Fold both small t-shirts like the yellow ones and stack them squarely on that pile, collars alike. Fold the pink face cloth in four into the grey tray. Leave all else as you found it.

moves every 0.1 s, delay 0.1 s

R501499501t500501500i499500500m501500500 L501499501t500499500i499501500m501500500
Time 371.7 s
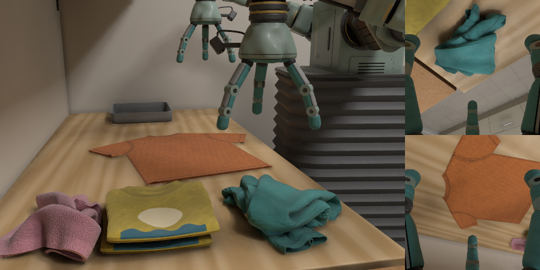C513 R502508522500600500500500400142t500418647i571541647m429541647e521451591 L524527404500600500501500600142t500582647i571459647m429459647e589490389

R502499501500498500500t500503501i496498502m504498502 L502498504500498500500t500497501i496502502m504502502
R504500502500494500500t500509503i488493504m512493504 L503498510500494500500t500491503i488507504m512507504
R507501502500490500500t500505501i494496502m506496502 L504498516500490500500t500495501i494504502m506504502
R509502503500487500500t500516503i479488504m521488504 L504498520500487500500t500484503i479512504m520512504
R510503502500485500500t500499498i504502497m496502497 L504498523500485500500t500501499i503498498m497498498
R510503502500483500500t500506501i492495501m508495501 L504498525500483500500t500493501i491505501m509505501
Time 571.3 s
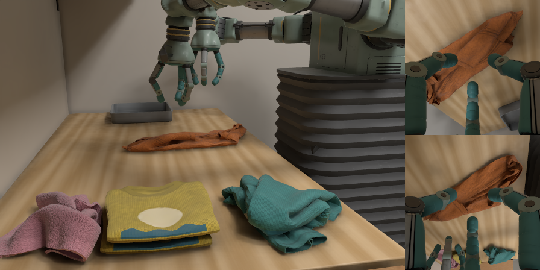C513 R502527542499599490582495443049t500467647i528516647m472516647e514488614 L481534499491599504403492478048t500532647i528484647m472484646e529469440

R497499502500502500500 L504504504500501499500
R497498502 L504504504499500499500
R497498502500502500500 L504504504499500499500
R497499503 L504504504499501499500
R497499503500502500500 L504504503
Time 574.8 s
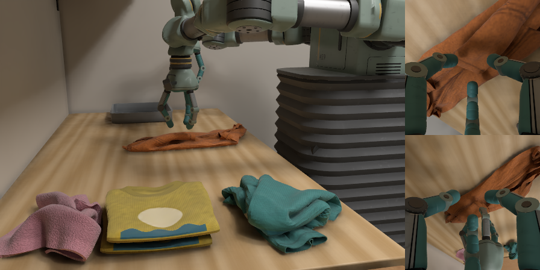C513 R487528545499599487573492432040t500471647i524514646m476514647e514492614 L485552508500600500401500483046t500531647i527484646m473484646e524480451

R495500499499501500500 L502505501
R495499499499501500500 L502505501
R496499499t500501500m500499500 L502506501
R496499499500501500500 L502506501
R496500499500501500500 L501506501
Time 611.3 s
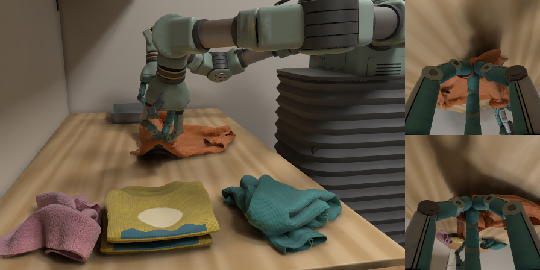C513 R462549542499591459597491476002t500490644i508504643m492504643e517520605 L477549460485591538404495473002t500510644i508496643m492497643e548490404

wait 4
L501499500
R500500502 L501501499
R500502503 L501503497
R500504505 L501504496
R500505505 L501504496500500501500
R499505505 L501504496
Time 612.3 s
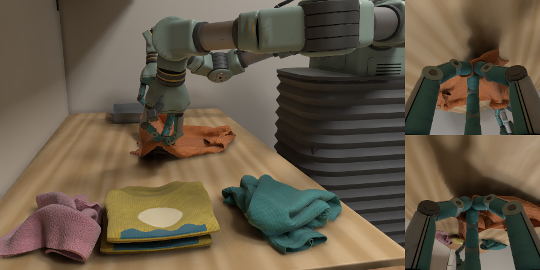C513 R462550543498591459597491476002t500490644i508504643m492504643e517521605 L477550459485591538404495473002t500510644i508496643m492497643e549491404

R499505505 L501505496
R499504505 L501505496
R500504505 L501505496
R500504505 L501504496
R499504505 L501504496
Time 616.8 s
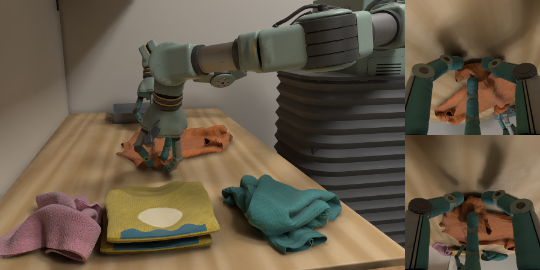C513 R458562549499592462596491475029t500477647i520511647m480511647e519525604 L475562453485592536404495474029t500523647i520489647m480489647e549497405

R500499503i502501500 L501498498t500502500i502499500m498499500
R500498505t500498500m498501500 L502498495
R500498507 L503498494t500502500i502499500m498499500
R500497509t500498500i502501500m498501500 L503498492t500502500m498499500
R499498510 L503497491t500502500i502499500m498499500
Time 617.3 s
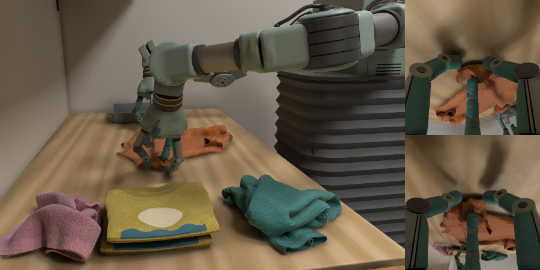C513 R458562551499592462596491475035t500474647i522513647m478513647e519525605 L476562451485592536404495474036t500526647i523487647m478487647e550496404

R499498511t500498500i502501500m498501500 L503497489t500502500i502499500m498499500
R499498512 L503497488
R499497509 L503498491
R500498506
R501498502
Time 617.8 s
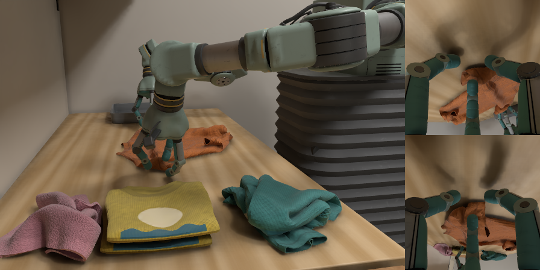C513 R457562555499592462596491475039t500472647i524514647m476514647e520524607 L476562447485592536404495474040t500528647i524486647m476486647e551496402

hold
hold
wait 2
R501489503501500501500 L502489497498500500500
R501479506502500501500 L503479495497500500500
R502469509503500502500e494484503 L504470493496499500500
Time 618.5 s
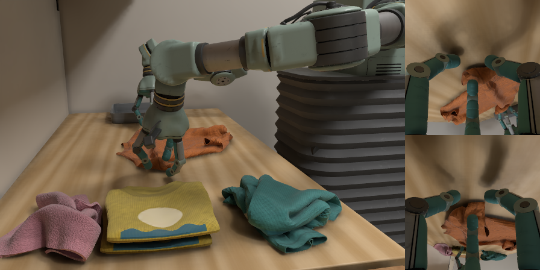C513 R457560555498593462596491475039t500472647i524514647m476514647e520524607 L476560446485593535404494474040t500528647i524486647m476486647e551496402

R503467509504500501500 L505467493496499499500
R504467508504501501500 L506468494496499499500
R504469506505501501500t500499500i501501500 L507469496496500499500t500501500m499499500
R506471503504502500500 L509471500496502499500
R510472500504504498500t500498500i502501500m499501500 L511472504496504499500t500501500i501499500
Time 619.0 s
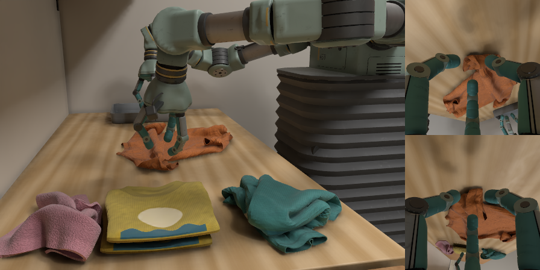C513 R458548559496595468596495474040t500472647i524514647m476514647e518516610 L478548443486594530404494473040t500528647i524486647m475486647e552487400

R515473499503505497500t500499500 L515473508496506498500t500501500
R522473497504506497500t500499500m498501500 L518474513496507498500t500501500i502499500m499499500
R530474496504506497500t500499500 L522474519496507498500t500501500i501499500
R537475494504506497500t500498500i501501500 L525474524496507499500t500502500i501499500m499499500
R543477491503506497500t500499500 L529476529496507499500
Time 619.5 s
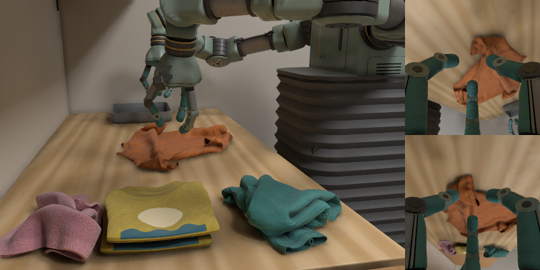C513 R466537558498596473594493466044t500470647i526515647m474515647e517507615 L485537448490596525402494482044t500530647i526485647m474485647e553479400

R548479489503506496500t500499500i502501500m499501500 L532478533497507499500i501499500m499500500
R552482487504506496500 L533481537497506498500
R554485486504506496500t500499500m498501500 L534484540497506498500t500501500i502499500m498499500
R554488485503505497500e500484504 L533487542497506498500
R552490484503505497500t500499500e499487502 L533490542497505499500t500501500
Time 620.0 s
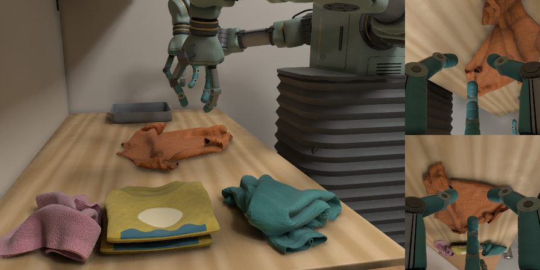C513 R486529552500598479590491457047t500469647i528516647m473516647e519498621 L498529462494598520400495492047t500532647i527484647m473484647e553473401

R550493484502504497500e497489496 L531493540498505499500
R548494484502504497500t500499500i501501500e496489494 L530495539498504499500t500501500
R546496483502503497500 L528496537498504499500
R541497484502503498500 L525497535498503499500
R529498489i500500499 L518498524499502499500
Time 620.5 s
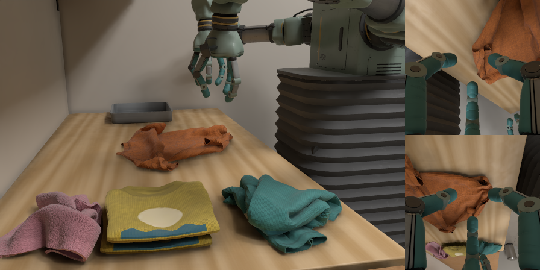C513 R506527545502598482587490452049t500467647i528517647m472516647e518492621 L511527478496598517400496498049t500533647i528484647m472484647e549470406

hold
R506499498
hold
L501499500
hold
hold
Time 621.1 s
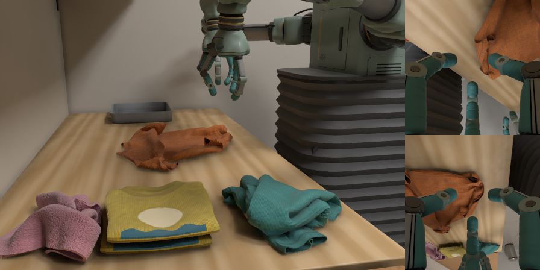C513 R512527543502598483586489450049t500467647i528516646m472516647e517490619 L514527483497599517400497500049t500533647i528484647m472484647e546469410

hold
hold
R501499499
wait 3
R501504499501503500500t500501499m500500499 L499504503500497500500
R501510498501506499500t500502499i498499500m502499499 L497510506499492499500t500499500i499501500m501500500
R501517497502509499500t500505499i495497499m507496498 L494517509499488498500
R500521496502511499500t500502500i498499500m503498500 L492521510498484498500m502501500
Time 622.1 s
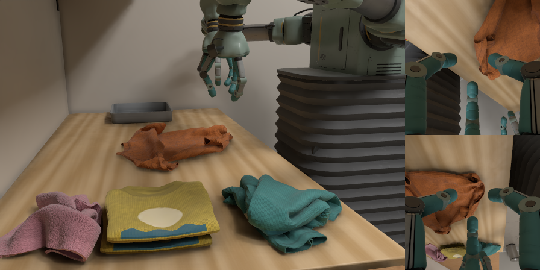C513 R512528542502599483585489448048t500468646i528516646m472516646e517491619 L514528484497599516400497497049t500533647i528484647m472484647e545470410

R500525496503513499500t500504499i495497498m506497498 L491525512498482498500t500499500m501501500
R501527495503515499500t500512496i485491494m514492494 L490528513498480497500i499501500m502501500
R501529495504515498500t500500501i500499500m501500500 L490530514498479497500t500495499i494503498m506504498
R501529494504515499500t500505499i493496498m507496498 L489530514498478497500t500499500i499500500m501501500
R501528494503515499500t500498503i504503504m495503504e498519490 L490528513498480497500t500499500i499500500e485517520
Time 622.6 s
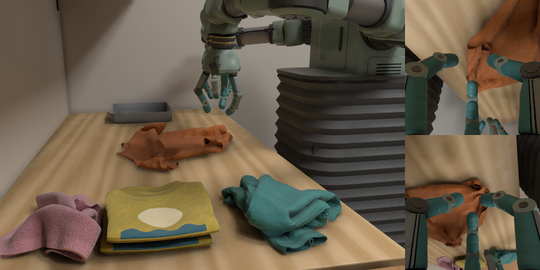C513 R511539541502599487573490433024t500478644i517510643m484509643e516496616 L510539489497599513404501471044t500531646i526485647m475485647e539477417

R501525495503514499500t500504499i495498499m504497499 L491525512498481498500m499500500
R501521496502512499500t500499502i502501503m496502503 L492522510498484498500m499500500
R501517497502509499500t500506498i493496497m507496497 L494517509499487499500
R501511498t500499501i503501502m496502502 L496511506499492499500
R501505499501503500500m497502501
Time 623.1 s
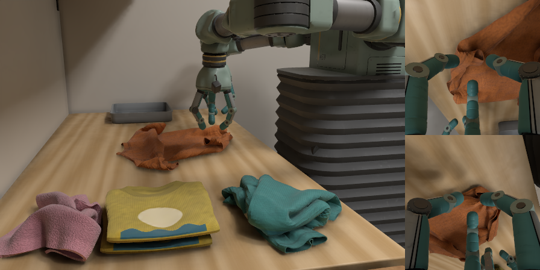C513 R511550539502600491559492420025t500478646i517510645m483510645e515502613 L506550494498600509415503447042t500530646i525485646m475486646e534483424

hold
hold
Ri501501500
hold
hold
L501499499
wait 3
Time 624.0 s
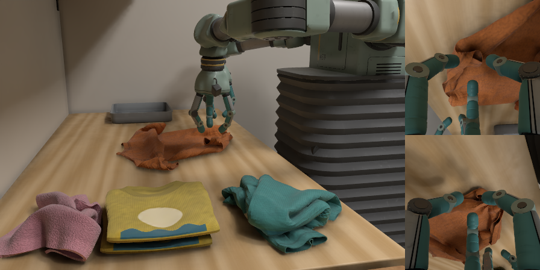C513 R511552539501600492557492418030t500477646i520512647m480512646e515503613 L505552494498600509417503444042t500530646i525485646m475486647e533484425

R501502501 L502502500
R501506502 L502506500500499500500
R501511503 L502510500
R501513503 L501512500
R501514503 L501512501
R501515502 L501513501
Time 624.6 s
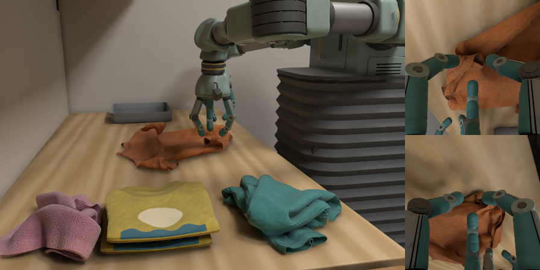C513 R511555539501600492557492418030t500477646i520512647m480512646e516505613 L505555494498600508418503443042t500530646i525485646m475486647e533486425

R502515501 L502513501
R502515499 L502512500
R502512497 L501510500
R502511495 L501508500
R502508494 L501507501
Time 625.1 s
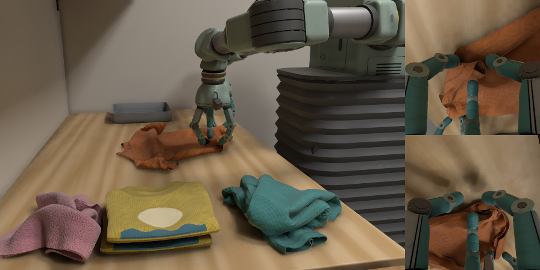C513 R511561540502600492557492418030t500477646i520512647m480512646e518510614 L505560494498600508418503443042t500530646i525485646m475486647e533490425

R502507494 L501506501
hold
hold
hold
hold
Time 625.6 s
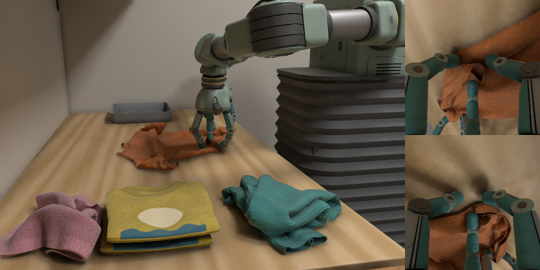C513 R512564538501600492557492418030t500477646i520512647m480512646e517513612 L505563495498600508418503443042t500530646i525485646m475486647e533492426

hold
Rt500502499i497498499m502498499 Lt500499500i499501500m501500500
Rt500510496i487492494m512493494 Lt500489497i487508495m514507495
Rt500503499i496497498m504498499 Lt500479492i475515487m525514487
Rt500510496i487493493m513493494 Lt500474487i469518480m531518480
Rt500496502i505503503m495503503 Lt500480490i477513485m523514485
Rt500504499i495497499m505497498 Lt500488495i484508491m516508491
Rt500496503i506504505m494503504 Lt500491497i487506494m513506494
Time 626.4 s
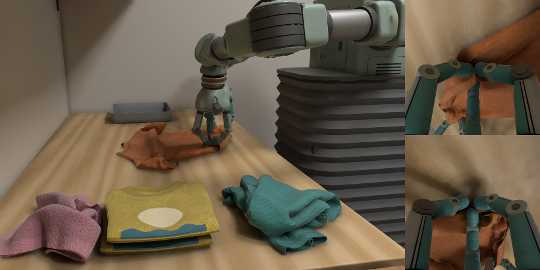C513 R512564538501600492557492418013t500484644i511507643m488507643e517513612 L505563495498600508418503443003t500512640i508497639m492497639e533492426

Rt500504499i495497498m505497498 Lt500493498i490504496m511505496
Rt500497502i505503503m496503503 Lt500495498i493502498m507503498
Lt500496499i496501500m504501500
Rt500499501i501501501m498501501 Lt500497499i497500500m503500500
Rt500509496i488493494m511493494 Lt500500501i501498502m499498502
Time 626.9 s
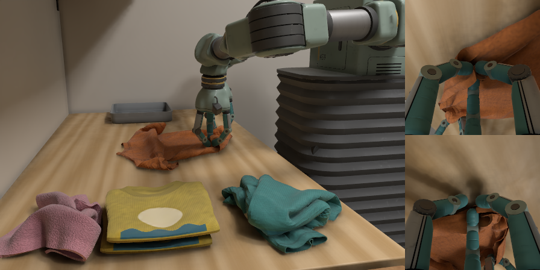C513 R512564538501600492557492418016t500483646i514508646m487508645e517513612 L505563495498600509418503443004t500513643i508497642m492497642e533492426

Rt500503499i496498498m503498499 Lt500505503i506495504m494495504
Rt500510496i488493493m512493494 Lt500506503i508495504m492495504
Rt500495502i505503503m495503503 Lt500500501i500499501m500500501
Rt500503499i495497498m505498498 Lt500489495i487507493m513508493
Rt500497504i503503504m497503504 Lt500480489i476514484m524514484
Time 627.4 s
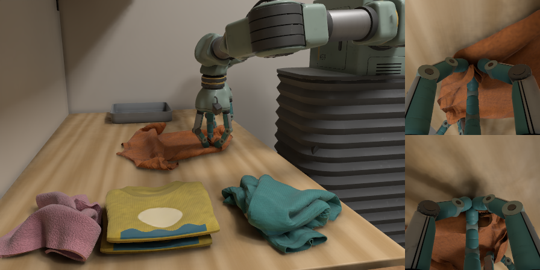C513 R512564538501600492557492418002t500490643i508503643m492504643e517513612 L505563495498600508418503443016t500517646i514492646m486492646e533492426

Rt500505498i494497497m506497497 Lt500482490i478513484m522512484
Rt500498502i503503503m497502503 Lt500488494i484509490m516509490
Ri503502502 Lt500490495i487507492m513507492
Rt500498501i500501501m499501501 Lt500484491i479512485m521511485
Rt500509496i488493493m512494493 Lt500480488i475514480m525514480
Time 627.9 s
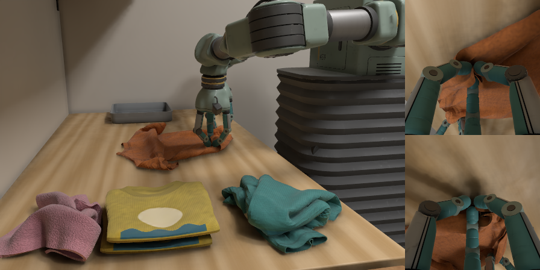C513 R512564538501600492557492418008t500488646i510506646m490506646e517513612 L505563495498600508418503443003t500511644i508495644m492496644e533492426

Rt500503499i496498498m504498498 Lt500480487
Rt500509495i487493492m513493492 Lt500480487i475515479m526514479
Rt500515490i478488483m523488483
Rt500500501i497500499m503500499
Rt500505498i488495493m512496494
Rt500512493i480491486m520491486
Rt500518488i473487478m527487478
Rt500519487i472486476m528486477
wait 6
R501497501 L503494498
R501496501 L505489497
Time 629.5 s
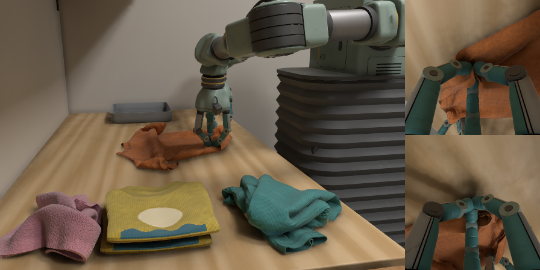C513 R512564538501600492557492418000t500494643i507502645m493502644e517513612 L505563495498600508418503443002t500510644i507496643m492496643e533492426

R502494502 L507485496
R502494502499499500500e501500501 L508484495
R502493503e502501503 L510483495
R502493504 L512483494
R502493505 L514486493501500499500
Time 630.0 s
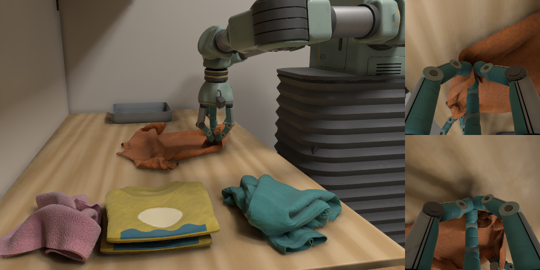C513 R512563539502600491557492418000t500494643i507502644m493502644e518512614 L508557493498600508418503443002t500510644i507495643m492496643e535487423

R502493506 L516490493
R502494506499500500500 L518494493501502500500
R503494506 L519497493502503501500
R504495506498500499500 L520499493502504501500
R504495507498500499500 L520500493503504501500
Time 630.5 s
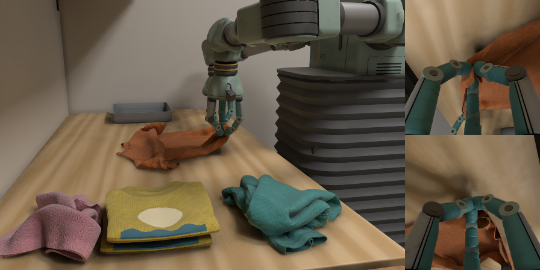C513 R512560541502599490557491419000t500494643i507502644m493502644e519511616 L514554490498600510417504445002t500510644i507495643m492496643e537486418

R503496507498500499500 L520501494502504500500
R503497506498500500500 L519501494502503500500
R503497505498500500500 L517502495501503500500
R503498505 L515502495501502501500
R502498504499500500500 L511501497501502501500
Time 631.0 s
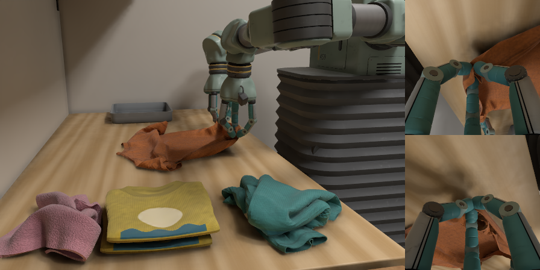C513 R514559543503599487557488419000t500495643i507502645m493502644e521511620 L522555488498599513414505449002t500510644i507495643m492496643e541488413

hold
hold
hold
hold
R501499500
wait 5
R505497499498500501500 L505499498502501502500
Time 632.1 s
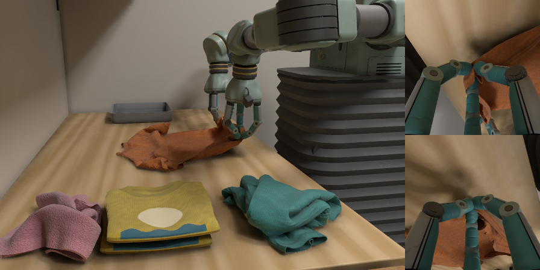C513 R514559544503599486557487419000t500495643i507502645m493502644e522511621 L524555487498599514413505450002t500510644i507495643m492496643e542489411

R510496497495501502500 L510499496504502504500
R515495496492501504500 L515500494506502506500
R518496495490501504500 L519501493507503508500
R519498497488501504500 L521504494509503509500
R520502498487501503500 L521506495511503509500
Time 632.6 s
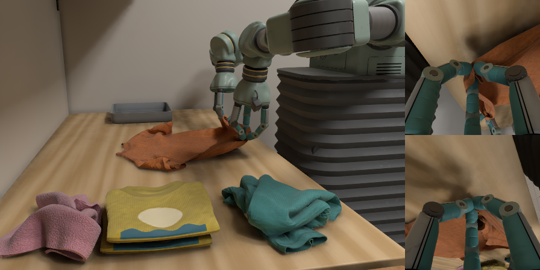C513 R518558542498597477557482420000t500495643i507502645m493502644e524513624 L528556485491597521412502453002t500510644i507495643m492496643e547491406

R520505500486500503500 L520510497512503509500
R519508500487500502500 L519511498511503508500
R516510500488500502500 L517513498509503507500
R513510501491500502500e525521516 L514511499508503506500
R508507501494500501500 L509508499
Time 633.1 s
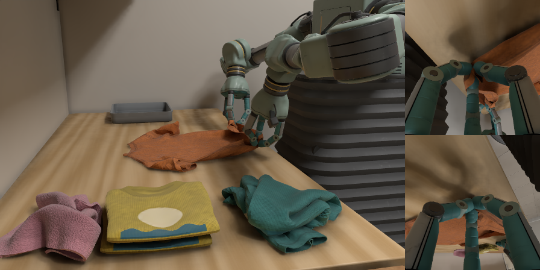C513 R526561541495591460557470424000t500495643i507502645m493502644e535521632 L536560484481591536410499457002t500510644i507496643m492496643e560500395

hold
hold
L501499500
hold
hold
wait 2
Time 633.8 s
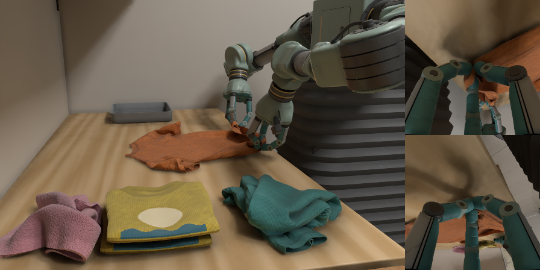C513 R527562541494590456558467425000t500495643i507503645m493503645e539525635 L537562484480590539409498458002t500510644i507496643m492496644e564503393

hold
Rt500515490i476488481m524488481
Rt500513492i478489484m521490484
R501498501t500511493i480490486m520490486
Rt500504498i489495493m511495493
Rt500495502i500502500m500502500
Rt500491504i505505502m495505502
Rt500491503i505505502m495505502
Rt500495502
Rt500494500i506503500m495503500
R501498500i504502500m496502500
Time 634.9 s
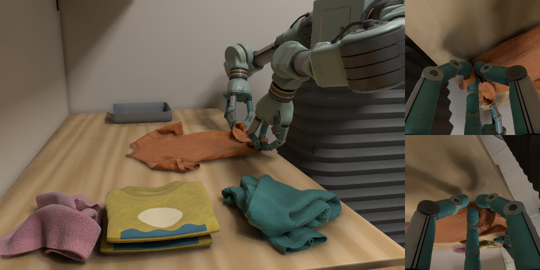C513 R527562542494590456558467425013t500485647i512508647m488507647e539524635 L537562484480590539409498458002t500510644i507496643m492496643e564503393

hold
Rt500499500
Rt500497500i503502500m497502500
R501499501
Ri502501500m498501500
hold
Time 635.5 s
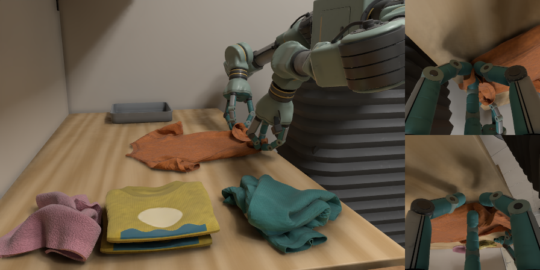C513 R527562542494590456558467425024t500480646i517510647m483510646e539524635 L537562484480590539409498458002t500510644i507496643m492496643e564503393

hold
hold
R500493507501500500500t500499500i502501500m498501500
R498488514503499499500t500497500i503502500m497502500
R496481517506499499500
R496478514507498499500i502501500m498501500
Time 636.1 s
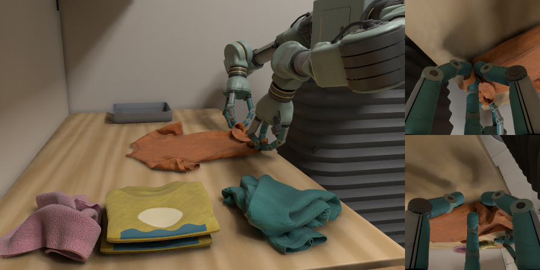C513 R526559545495591459558469425031t500476646i520512647m480512646e539520637 L537562484480590539409498458002t500510644i507496643m492496643e564503393

R495475508509496499500t500499500
R495472503511493499500t500499500i501501500m499501500
R495470500512492499500
R495469498513492500500t500499500i501501500m499501500
R495471498512492500500i501500500m499500500
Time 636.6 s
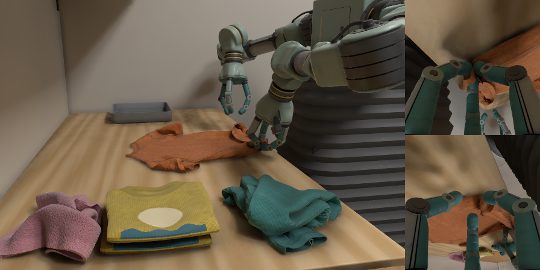C513 R524550548499596471563478426034t500475646i521513647m479513646e531510634 L537562484480590539409498458002t500510644i507496643m492496643e564503393

R496473498511493500500
R496477499509494500500
R497480500507495500500
R499487500505497500500
hold
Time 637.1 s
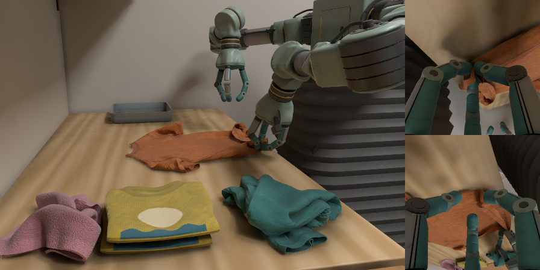C513 R522540548501599485570488429035t500475646i522513647m478513646e521497625 L537562484480590539409498458002t500510644i507496643m492496643e564503393

R501497500
hold
hold
hold
R501499498500503499500t500499500
R502499496500507499500i501501500m499501500
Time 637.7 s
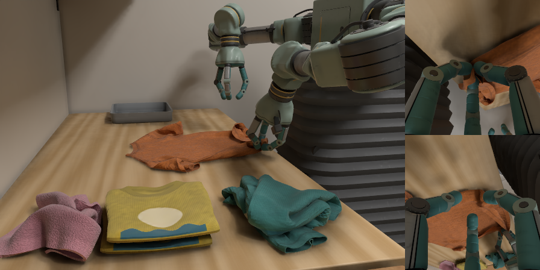C513 R522539548502599486570489429035t500475646i522513647m478513646e520494624 L537562484480590539409498458002t500510644i507496643m492496643e564503393

R502499494501511499500t500499500
R502499494501512499500t500499500i501501500m499501500
R503500493501513499500
R503500493501514499500t500499500i501500500m499500500e495498491
R503500493501515499500e495499491
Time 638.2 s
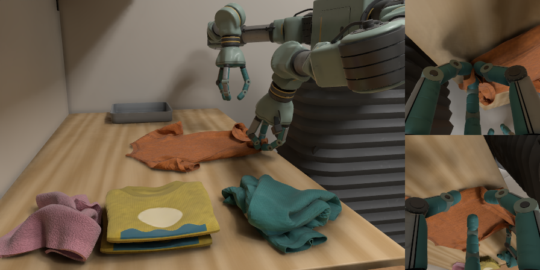C513 R523539545501599487558489419038t500473646i523514647m477514647e519493622 L537562484480590539409498458002t500510644i507496643m492496643e564503393

R503500493501516499500t500499500i501501500m499501500
R503500492501516498500
R503500491502517498500t500498500i501501500m499501500
R503500491502519498500t500499500
R504501491502520499500t500498500i501501500m498501500
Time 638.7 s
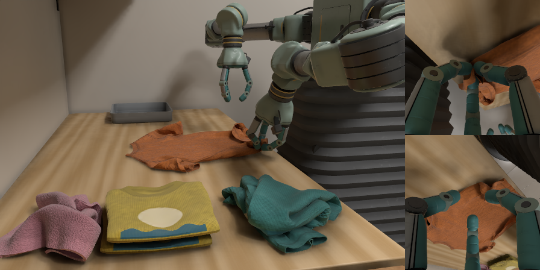C513 R523540542501599489537490408041t500472646i524514647m476514647e516491618 L537562484480590539409498458002t500510644i507496643m492496643e564502393

R504501491502521499500t500499500
R504502491502522498500t500499500i502501500
R504502490501523498500t500499500
R504503490501523498500t500498500m499500500
R504502490502523498500t500499500
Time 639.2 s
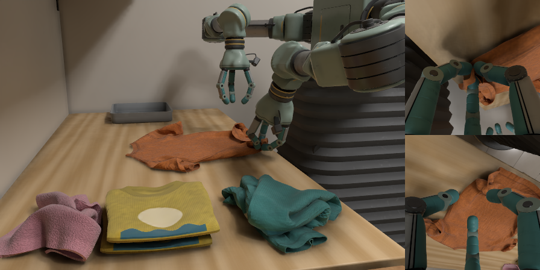C513 R524541538500600492506492401044t500470646i526516647m474515647e513486612 L537562484480590539409498458002t500510644i507496643m492496643e564502393

R504503491502523498500t500499500i501500500m499501500e495496485
R504503491502523498500t500499500e495497486 Le498498500
R504504491502523498500
R504502492502522498500
R504505492502522499500
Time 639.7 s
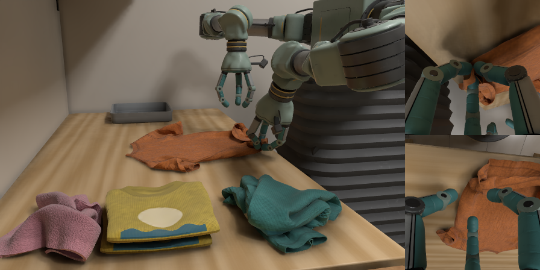C513 R526542533501600494472495404047t500468646i527516647m473516647e511484606 L537562484480590539409498458002t500510644i507496643m492496643e564502393

R504506493501521500500
R503507493501519500500
R503508494501518500500
R503508494502517500500
R503509495502516500500
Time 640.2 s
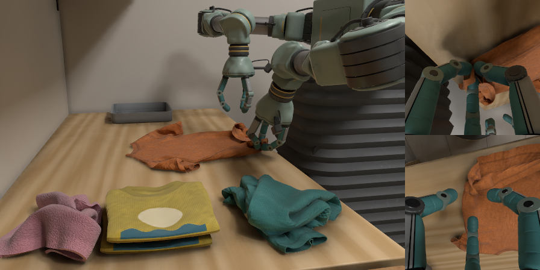C513 R527546530500600496446497416047t500468646i527516647m473516647e509482601 L537562484480590539409498458002t500510644i507496643m492496643e564502393

R503508495502515500500
R503509496501513500500e498505491
R503508496501513500500e498507491
R503508497501512500500
R503507497501511500500
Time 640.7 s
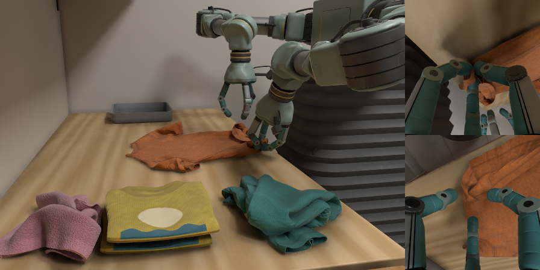C513 R528550528500600499429499429047t500468646i527516647m473516647e508482596 L537562484480590539409498458002t500510644i507496643m492496643e564502393

R502504498501508500500
hold
hold
R501499501
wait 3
R501499501
